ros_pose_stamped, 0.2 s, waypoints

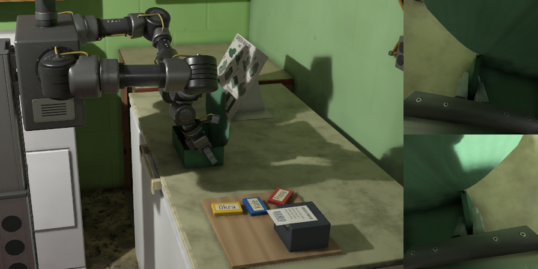R 559 -94 27, 51 -1 -86, -3 -100 0, 9. L 563 117 28, 50 -1 -86, -3 -100 -1, 12. Base. Camera 44 -1754 870, 25 88 -40, 96 -27 1
right_pose: {position: {x: 0.5590, y: -0.0942, z: 0.0273}, orientation: {x: 0.965, y: -0.012, z: 0.263, w: 0.003}}
right_gripper: {position: 0.0091}
left_pose: {position: {x: 0.5632, y: 0.1168, z: 0.0281}, orientation: {x: 0.965, y: -0.016, z: 0.261, w: 0.001}}
left_gripper: {position: 0.0116}
base: {forward: 0.0000, left: 0.0000, turn_left: 0.000}

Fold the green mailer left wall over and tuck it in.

right_pose: {position: {x: 0.5600, y: -0.0953, z: 0.0216}, orientation: {x: 0.964, y: -0.010, z: 0.267, w: 0.003}}
right_gripper: {position: 0.0077}
left_pose: {position: {x: 0.5375, y: 0.1189, z: 0.0857}, orientation: {x: 0.957, y: -0.020, z: 0.290, w: 0.006}}
left_gripper: {position: 0.0235}
base: {forward: 0.0001, left: 0.0000, turn_left: 0.000}
